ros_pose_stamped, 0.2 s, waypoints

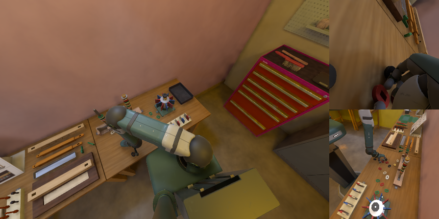R 371 346 1, 32 -9 -94, 31 95 2, 14, tips 17 25 106, 18 65 107, 6 43 74. Base. Camera 5 149 978, 51 -18 -84, -33 -94 0
pose: {position: {x: 0.3714, y: 0.3464, z: 0.0007}, orientation: {x: 0.155, y: 0.973, z: -0.019, w: 0.169}}
gripper: {position: 0.0138}
thumb: {thumb_x: 0.0168, thumb_y: 0.0253, thumb_z: 0.1062}
index: {index_x: 0.0176, index_y: 0.0650, index_z: 0.1069}
middle: {middle_x: 0.0063, middle_y: 0.0433, middle_z: 0.0736}
base: {forward: 0.0000, left: 0.0000, turn_left: 0.000}

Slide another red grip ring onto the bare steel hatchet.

pose: {position: {x: 0.3720, y: 0.3451, z: 0.0066}, orientation: {x: 0.153, y: 0.974, z: -0.024, w: 0.167}}
gripper: {position: 0.0129}
thumb: {thumb_x: 0.0169, thumb_y: 0.0254, thumb_z: 0.1060}
index: {index_x: 0.0175, index_y: 0.0655, index_z: 0.1073}
middle: {middle_x: 0.0063, middle_y: 0.0432, middle_z: 0.0737}
base: {forward: 0.0001, left: 0.0000, turn_left: 0.000}
